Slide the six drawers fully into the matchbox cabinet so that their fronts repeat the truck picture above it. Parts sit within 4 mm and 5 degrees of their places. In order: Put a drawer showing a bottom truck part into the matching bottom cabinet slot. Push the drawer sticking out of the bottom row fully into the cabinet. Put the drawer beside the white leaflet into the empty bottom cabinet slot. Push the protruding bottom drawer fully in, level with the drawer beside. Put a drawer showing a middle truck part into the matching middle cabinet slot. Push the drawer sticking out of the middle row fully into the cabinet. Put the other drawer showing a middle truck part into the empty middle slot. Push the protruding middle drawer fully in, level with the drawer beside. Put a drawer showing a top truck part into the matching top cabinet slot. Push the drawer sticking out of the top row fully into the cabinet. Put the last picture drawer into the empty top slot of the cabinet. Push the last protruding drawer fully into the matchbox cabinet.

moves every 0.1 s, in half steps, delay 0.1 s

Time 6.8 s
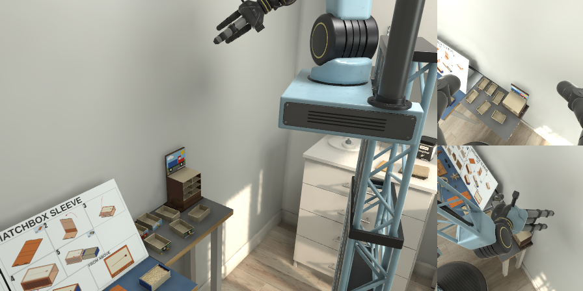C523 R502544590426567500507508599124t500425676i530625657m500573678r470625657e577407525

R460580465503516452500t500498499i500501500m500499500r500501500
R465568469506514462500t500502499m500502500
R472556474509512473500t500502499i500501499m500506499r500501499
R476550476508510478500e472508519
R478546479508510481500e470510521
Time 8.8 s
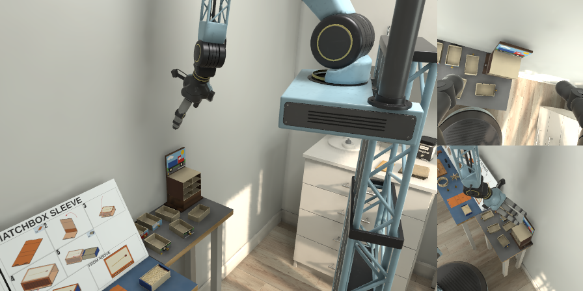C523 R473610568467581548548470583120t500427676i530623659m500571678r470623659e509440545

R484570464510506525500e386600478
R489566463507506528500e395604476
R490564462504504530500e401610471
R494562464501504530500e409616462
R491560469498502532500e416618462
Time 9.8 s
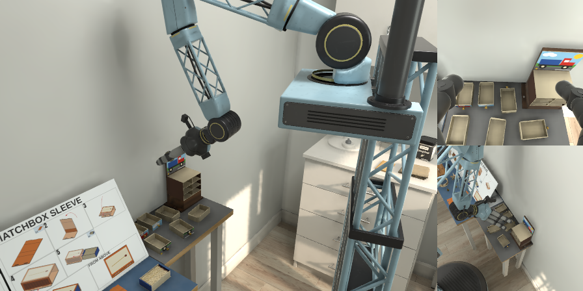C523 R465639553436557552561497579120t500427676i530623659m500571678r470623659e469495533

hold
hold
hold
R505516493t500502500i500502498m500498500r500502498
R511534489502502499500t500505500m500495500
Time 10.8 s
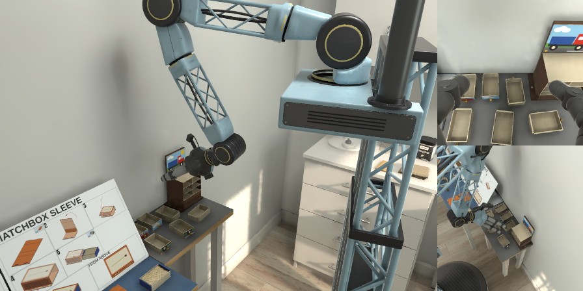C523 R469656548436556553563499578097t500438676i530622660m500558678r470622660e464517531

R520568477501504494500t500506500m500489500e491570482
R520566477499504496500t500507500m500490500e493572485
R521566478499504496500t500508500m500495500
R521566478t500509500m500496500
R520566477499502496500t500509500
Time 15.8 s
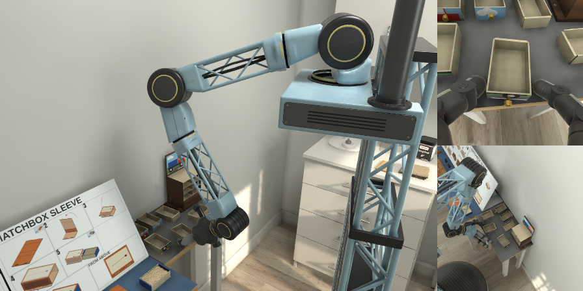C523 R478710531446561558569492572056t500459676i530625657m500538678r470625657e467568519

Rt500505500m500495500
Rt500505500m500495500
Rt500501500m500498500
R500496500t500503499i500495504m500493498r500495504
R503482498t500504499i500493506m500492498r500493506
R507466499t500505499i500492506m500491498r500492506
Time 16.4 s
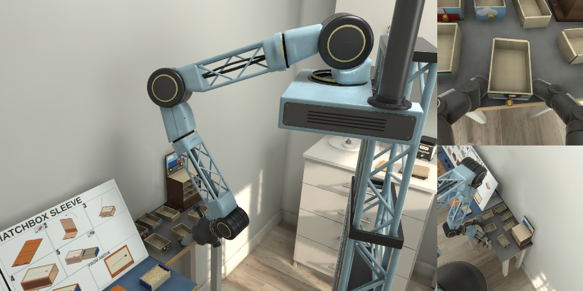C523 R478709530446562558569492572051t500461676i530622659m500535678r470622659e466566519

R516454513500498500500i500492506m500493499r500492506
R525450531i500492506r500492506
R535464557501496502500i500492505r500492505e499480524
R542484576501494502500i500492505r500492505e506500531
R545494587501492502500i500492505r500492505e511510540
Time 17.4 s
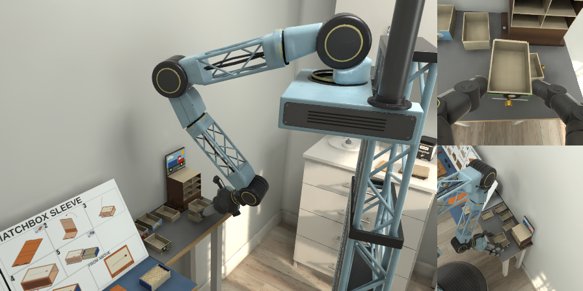C523 R496697563441561553563493578050t500461676i530601673m500535678r470601673e470563537

R538494584503496500500e518514539
R527496576500496500500e516506536
R506498556
R492498535
R490498516
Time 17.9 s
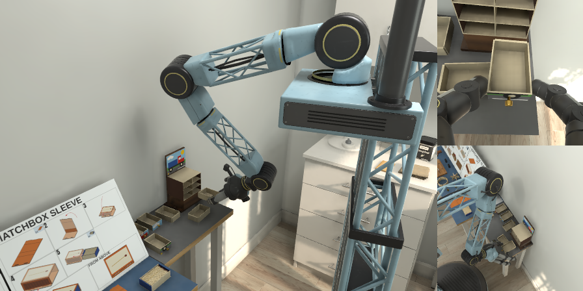C523 R501696583439561551559493580050t500461676i530600674m500535678r470601674e473564545

R497500505502500499500
hold
hold
hold
R496500501
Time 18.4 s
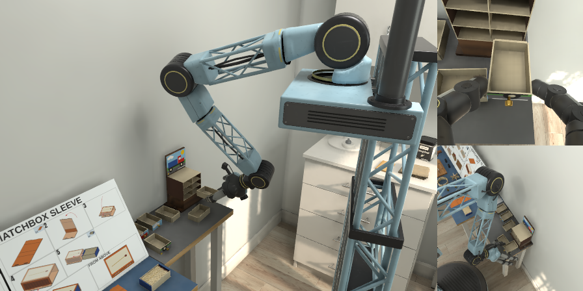C523 R501696583439561551559492580050t500461676i530600674m500535678r470601674e473564545

R491500502500498503500
R488498501
R490498503501500502500
R488500504501500502500
R489500506
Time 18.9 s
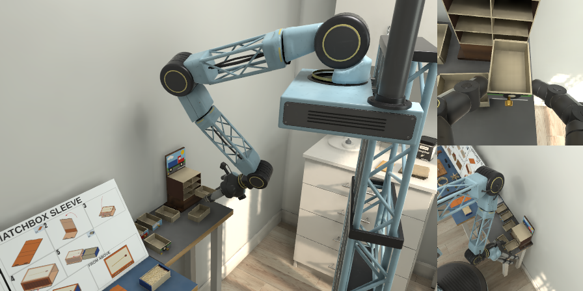C523 R498696584438560551559493580050t500461676i530600674m500535678r470600674e473563545

R491500507
R491500507
R491498507
R491498507e495494494
R494500505
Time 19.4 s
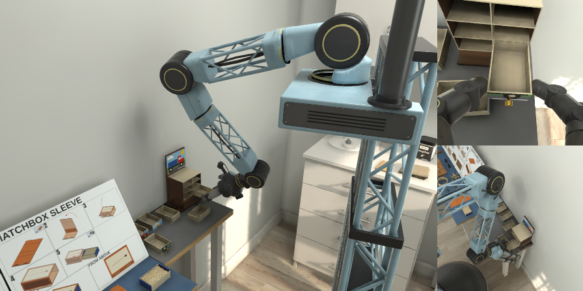C523 R495695586438559551559493581050t500461676i530600674m500535678r470600674e472562545

hold
hold
hold
R489500509
R476500519
R469500525
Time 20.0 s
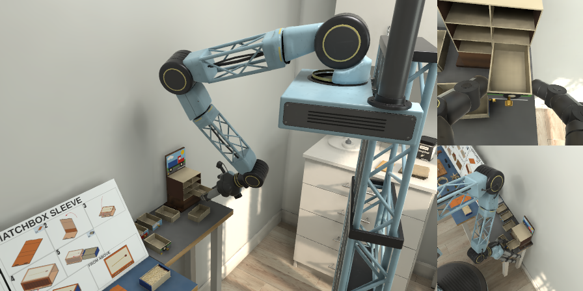C523 R493696588438559551559493580050t500461676i530600674m500535678r470600674e472560546

R467500526
R469500522502500499500
R477500516t500504499m500495499e495490494
R486500508t500501500m500498500
Rt500499500m500501500
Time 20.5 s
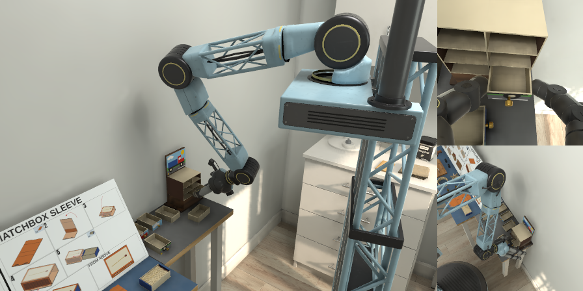C523 R486696593438559551559492580050t500461676i530600674m500535678r470600674e471557546

hold
Rt500499500m500501500
Rt500499500m500501500
Rt500496500m500503500
Rt500495500m500504500
Rt500496500i500504498m500504500r500504498
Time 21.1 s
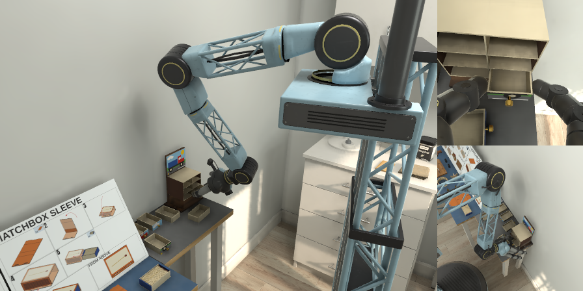C523 R486696593438559551559492580056t500458676i530600674m500538678r470600674e471557546

Rt500498500i500514491r500514491
R502500499i500516490r500516490
R515500490i500516489r500516489
R529500482i500511491r500511491
R536498484i500507494r500507494
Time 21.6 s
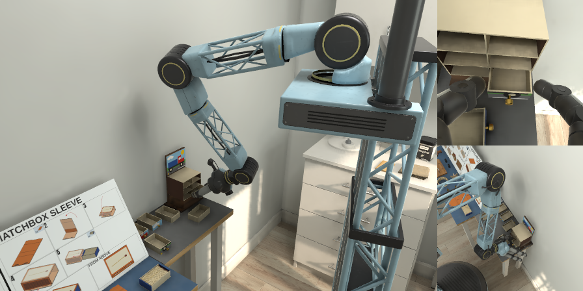C523 R488696591438560551559492580062t500456676i530619662m500541678r470619662e471558546

R536498494499498498500r500504496
R531498514499498496500r500503497e505508506
R518496529499498496500i500501499r500505496e503500508
R496496531
R480500526
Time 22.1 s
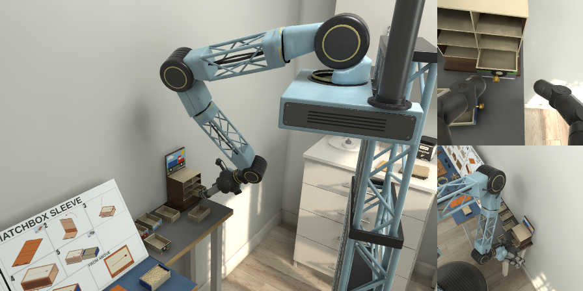C523 R495695594439561550558491581062t500456676i530624658m500541678r470621661e472559548

R473500521
R475498517
R483500514
R487500510
R491500507
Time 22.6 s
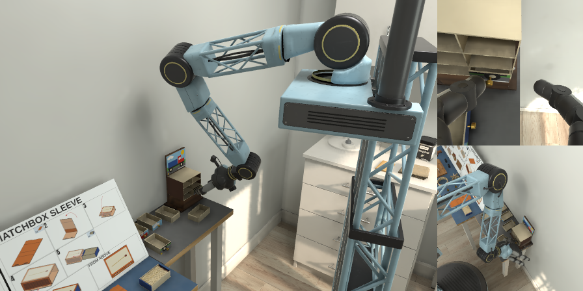C523 R489695599439561550558491581062t500456676i530624657m500541678r470623659e472556549

R491500505
hold
hold
R511498489e497506490
R522500473
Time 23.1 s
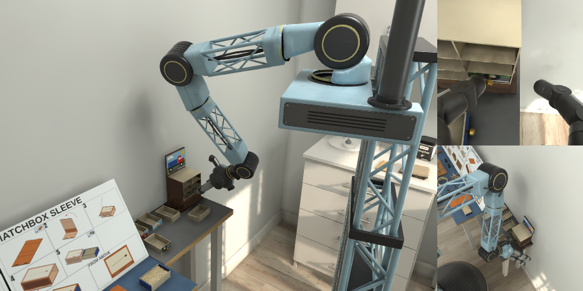C523 R488695599439561550558491581062t500456676i530624657m500541678r470623659e472556549

R512502444
R493504424500502500500e485506458
R475506410e480500445
R467506406e480498442
R464506406
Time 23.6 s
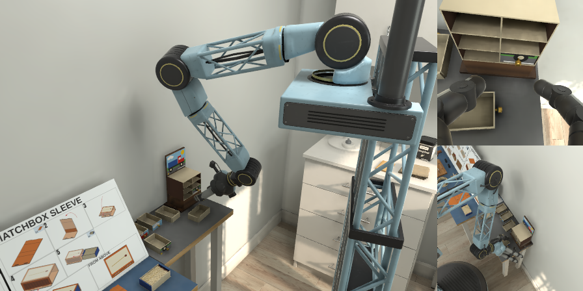C523 R487696581440562550558491581062t500456676i530624657m500541678r470623658e468557538

R463506407501502502500
R461506406e484496444
R461506406e485496443
R461506406e487494444
R463506407498500501500e489496447
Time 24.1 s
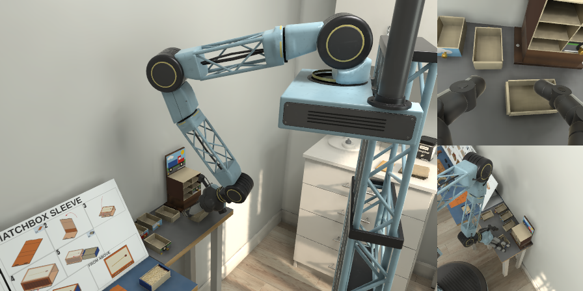C523 R478698556440561552559491580062t500456676i530624657m500541678r470623658e464555523

R463506407e490496449
R463504407e492496448
R463504407501502502500e492496445
R463506407e495500445
R466506412e497502451
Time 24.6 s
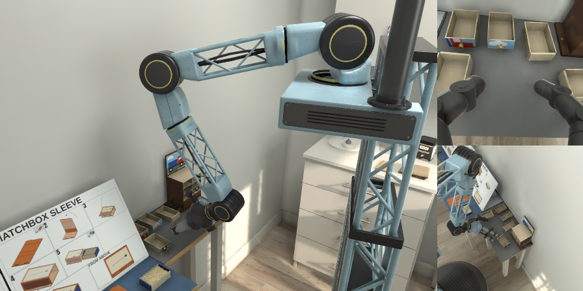C523 R467700528439560552560491580062t500456676i530624657m500541678r470623658e462555509

R469506422498500501500e498500456
R476504440
R483502460
R492500481
hold
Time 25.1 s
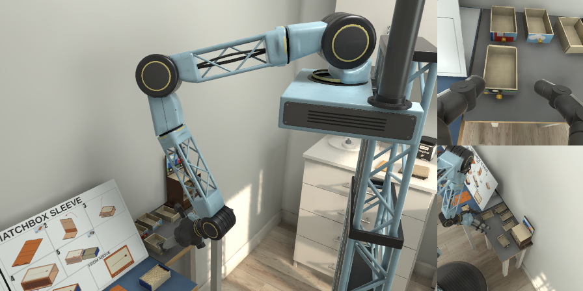C523 R461701514439560552560492580062t500456676i530624657m500541678r470623658e462555501

hold
hold
hold
R492510503
R485522507
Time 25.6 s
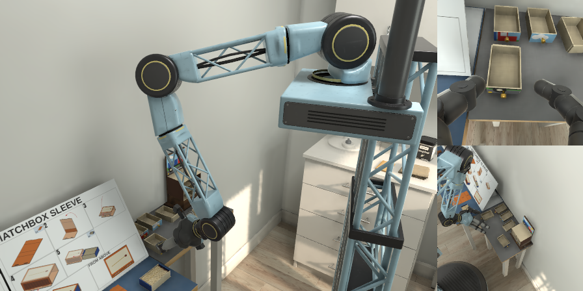C523 R461701514439560552560492580062t500456676i530624657m500541678r470623658e462555501

R480530510
R482532509500498500500
R488530507
R494522505t500502500m500498500r500502498
R497512502t500505500m500495500
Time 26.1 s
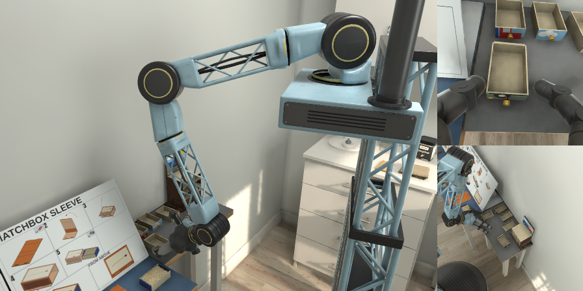C523 R457709516439560551559492580062t500456676i530624657m500541678r470623658e463561502

R498506501
Rt500505500m500495500r500502498
Rt500505500m500495500
Rt500501500m500499500
Rt500502500i500499501m500495499r500502498
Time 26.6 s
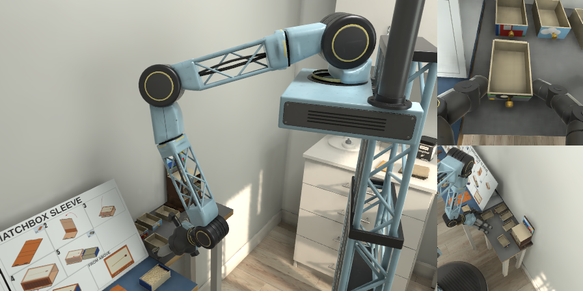C523 R456710516439560551559492580052t500461676i530624657m500537678r470622660e463561502

R502496499t500504499i500493506m500492498r500498502
R504480499r500494504
R508462501t500506499i500492506m500492499r500493505
R521450517i500492506r500494504
R537450537t500505499i500492506r500499501e492464519
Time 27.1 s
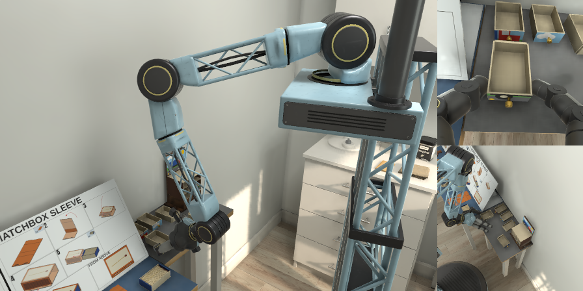C523 R460702518439560551559492580050t500462676i530614666m500535678r470609670e462556503

R551468564i500492505r500502499e499488531
R559486581i500492505e504506540
R562496589e507516548
R562498589i500494503e510522548
R561496590501500502500e511522550
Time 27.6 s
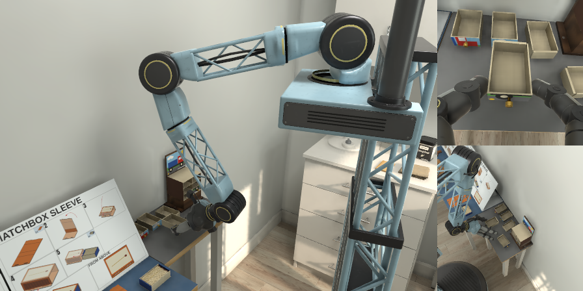C523 R474698538439560551559492580050t500462676i530604672m500535678r470611668e463556514

R562496589i500496502e513524549
R562496589e514524550
R562496589e516524553
R555494586e517520550
R545496579e516516546
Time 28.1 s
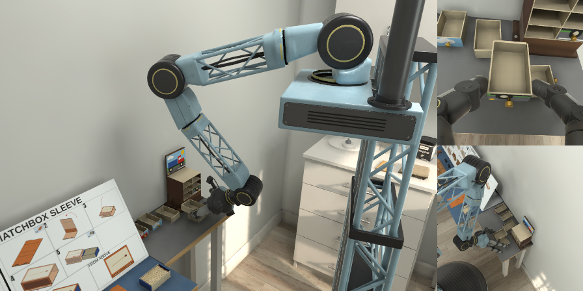C523 R489697562438560551559492580050t500462676i530600674m500535678r470611668e467561528

R520498561e509506531
R497498541e504496518
R490498520e501492507
hold
hold
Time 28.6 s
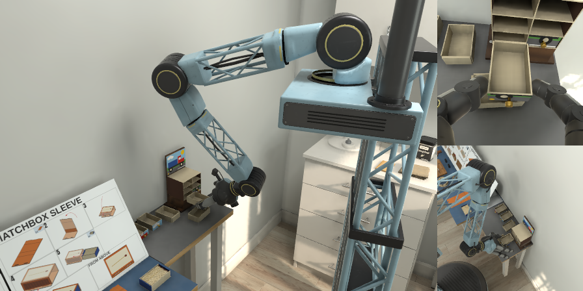C523 R491696572438560551559492580050t500462676i530600674m500535678r470611668e468561533

hold
R497500500
R496500501501500502500
R494498502
R494498502501502502500
R492498503501502502500
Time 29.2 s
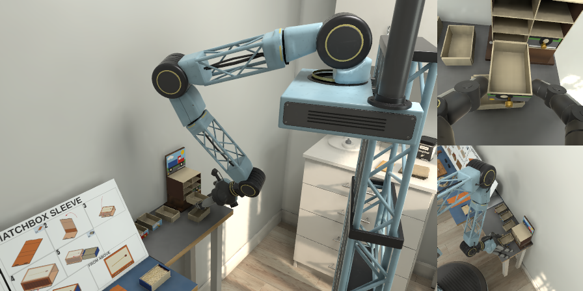C523 R490696572438559552559492580050t500462676i530600674m500535678r470611668e468561533

R492498503
R492498506
R491500507
R491500507
R491500507
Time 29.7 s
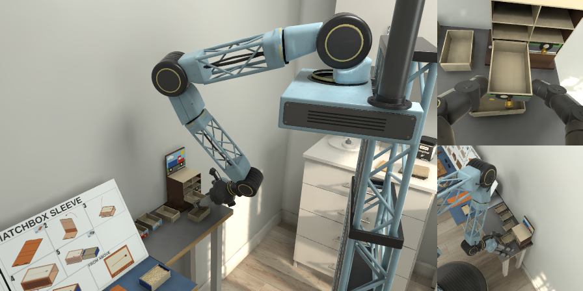C523 R488696573438558553560492580050t500462676i530600674m500535678r470611668e468560534

R492500506
R495500504
hold
hold
R489498509
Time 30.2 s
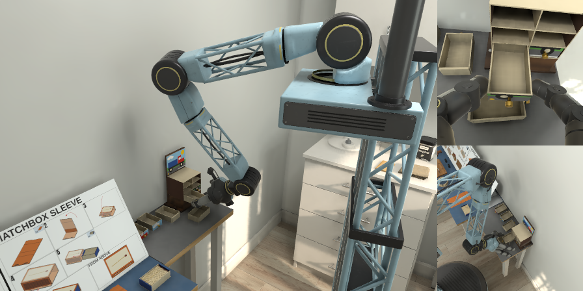C523 R486696574438558553560492580050t500462676i530600674m500535678r470611668e468559534

R478498517e496488498
R470498524
R467500523
R472500522503500500500
R478498517t500504500m500494499
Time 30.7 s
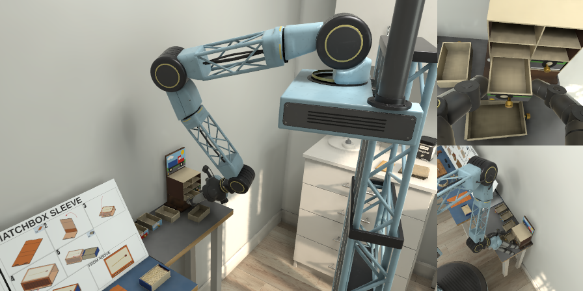C523 R480696579438558553560492579050t500462676i530600674m500535678r470611668e467556535

R487498510t500501500m500498500
Rt500499500m500501500
hold
Rt500499500m500501500
Rt500499500m500501500
Rt500497500m500503500
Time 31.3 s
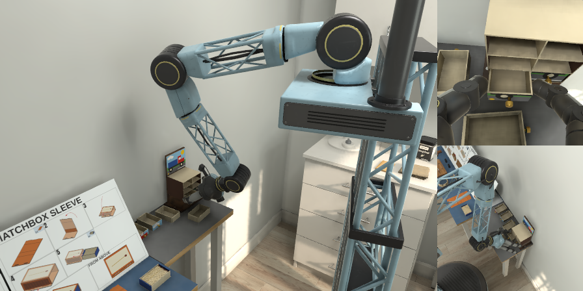C523 R477695581438557553560491579054t500460676i530600674m500537679r470611668e467555535

Rt500495500i500508496m500505500r500504497
Ri500515491r500508493
Rt500498500i500516489r500508494
R502500499i500514490r500509493
R514500489i500510492r500506495
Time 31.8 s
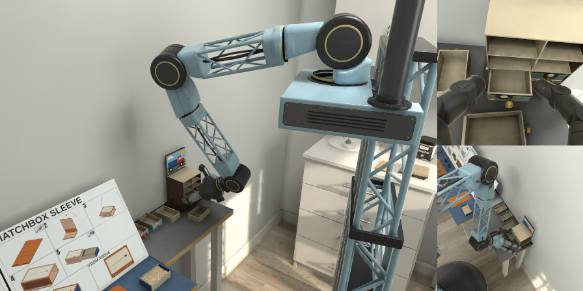C523 R477696581438557553560491579062t500456676i530617663m500542679r470621661e467555535

R527500479i500507495r500504497
R526500469499502498500r500503497e500512487
R515502468499504498500i500503497r500502498e495504481
R491504469498508497500
R471506477499510496500
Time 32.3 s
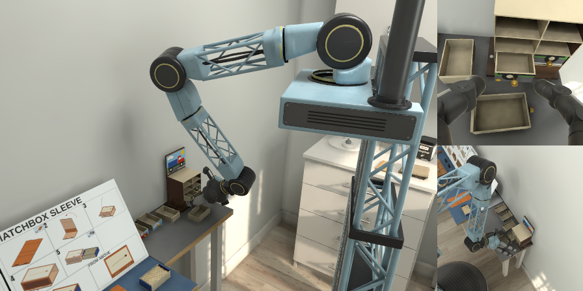C523 R481696574440559555562491578062t500456676i530624657m500542679r470624657e466556532

R463502496500508497500
R469500512
R472500522
R473500521
R480498516
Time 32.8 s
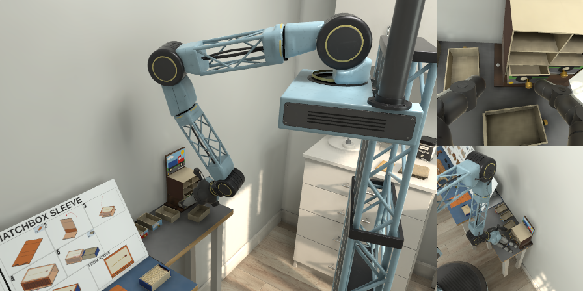C523 R473696576443559557565490575062t500456676i530625657m500542679r470624657e466551533

R486498508e498492497
R491500507
R492500506
hold
Rm500501500
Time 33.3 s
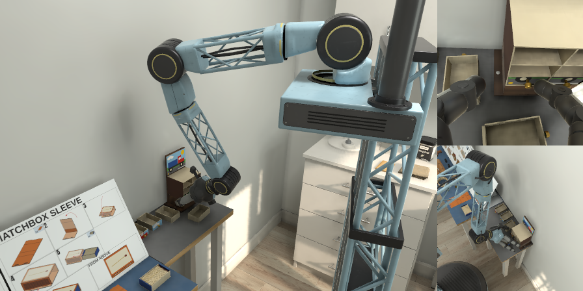C523 R471696577444560557565490575062t500456676i530625657m500541678r470624657e465550533

hold
hold
R510500487499500498500m500501500
R515500470495504497500
R489502447487518490500
R451502432478534485500e486418486
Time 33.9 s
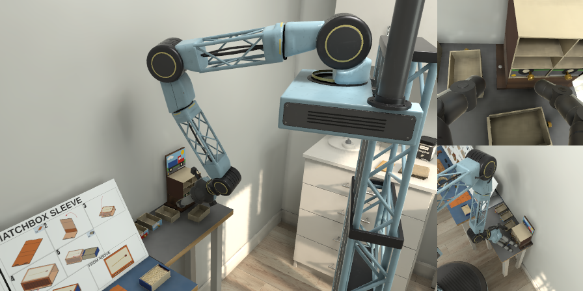C523 R472697572449564557569491571063t500456676i530625657m500542678r470624657e465547532

R423502425471542482500e486402483
R415502424467544480500
R417500428464544483500
R419500429464542487500
R421502432464542490500
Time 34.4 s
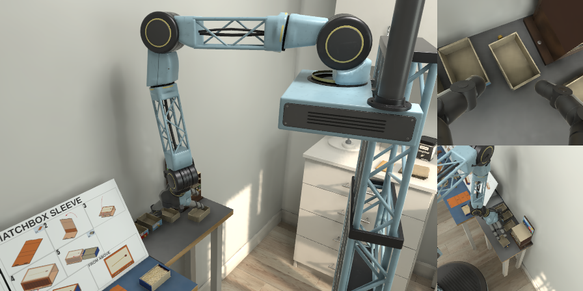C523 R451699550483586549593497537063t500456676i530625657m500543678r470624657e462526529

R422502434464540493500e508478529
R438500447469530496500e513488549
R458500469479520499500e511496540
R479500483489510499500e506500521
R491500492496504501500e502498506
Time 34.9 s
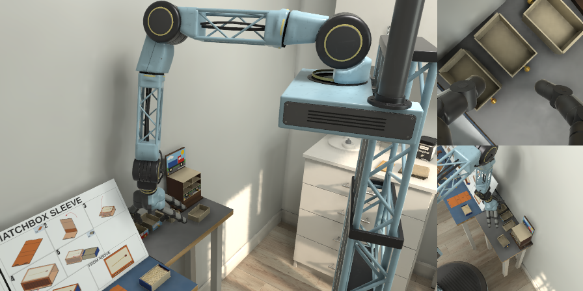C523 R440699539494594534599500517063t500456676i530625657m500543678r470624657e464523535

hold
hold
hold
hold
R502518503
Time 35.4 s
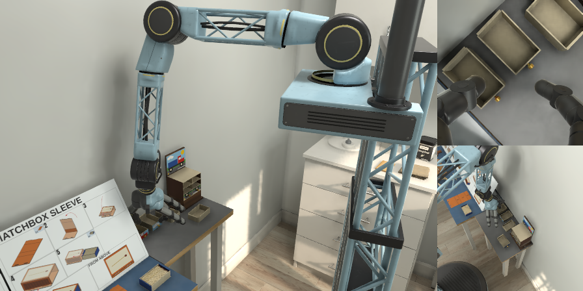C523 R439700539494594534599500517063t500456676i530625657m500543678r470624657e464523535

R507536505499502498500
R508546504
R509542498500500500500
R520526487
R532508480
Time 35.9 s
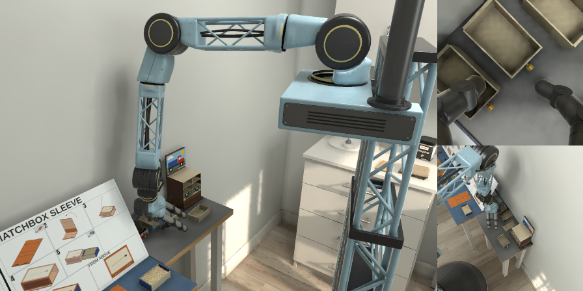C523 R443709538495594533599500516063t500456676i530625657m500543678r470624657e464532535

R540500479
R542498482
R543500487
R543500489
R543500489
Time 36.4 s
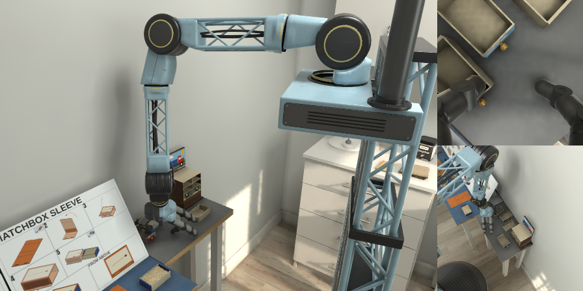C523 R454709535495594534599500516063t500456676i530625657m500543678r470624657e464532536

R540498489
R532496492
R522490495
R508470497503496500500
R499454496508488501500
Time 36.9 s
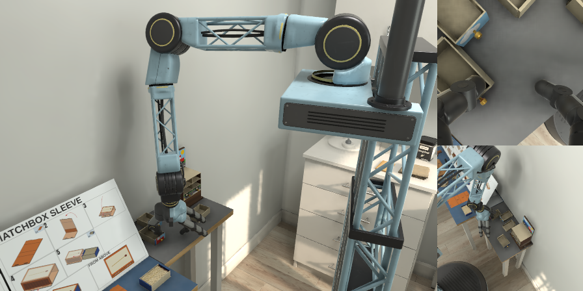C523 R461706533494594534598500518063t500456676i530625657m500543678r470624657e465530537

R495462491517474502500
R494484487527458505500e478504418
R492500483532448508500
R492504483536446513500
R493508485535446516500
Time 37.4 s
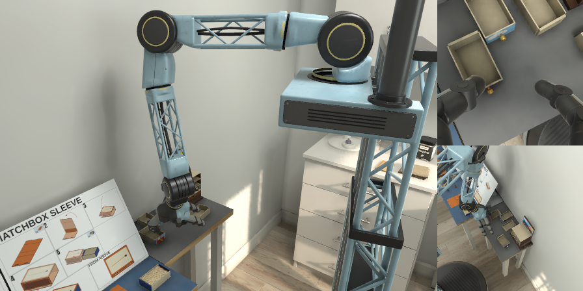C523 R458701530473583548585497553063t500456676i530625657m500543678r470624657e461532518

R493508485533444520500
R494508487530446522500
R496506488524450524500
R497504492518462519500e508566443
R499504496511474514500
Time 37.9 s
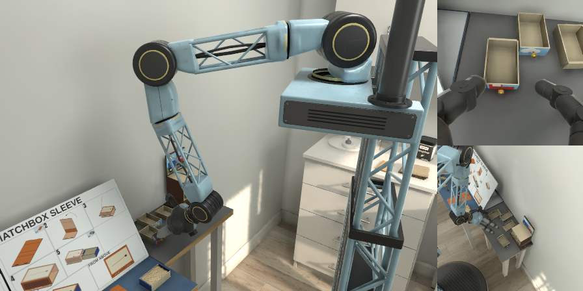C523 R455701527438564545554493584063t500456676i530625657m500543678r470624657e461549499

R500502497507486509500
hold
hold
hold
R496504498501506502500
